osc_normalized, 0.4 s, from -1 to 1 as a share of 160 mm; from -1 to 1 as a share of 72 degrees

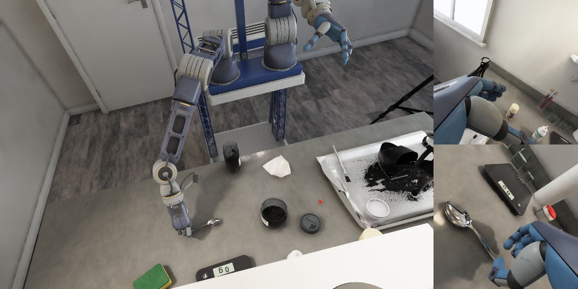R 850 -402 21, 0 0 -100, 100 6 0, 10, tips 14 23 90, 14 55 92, 5 37 62, -8 34 55. L 683 82 448, 70 -61 -38, -61 -78 13, 81, tips 13 10 103, 18 -89 104, 3 -89 105, -11 -90 102. Camera 1288 -267 853, -68 2 -73, 19 97 -15

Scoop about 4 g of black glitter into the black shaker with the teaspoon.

[0.000, 0.000, -0.084, 0.000, 0.001, -0.002, 0.72, 0.000, 0.000, 0.000, 0.000, 0.000, 0.000, 0.000, 0.000, 0.000, 0.000, 0.000, 0.000, 0.000, 0.000, 0.000, 0.000, 0.000, 0.000, -1.00, 0.000, 0.000, 0.000, 0.000, 0.000, 0.000, 0.000, 0.000, 0.000, 0.000, 0.000, 0.000]
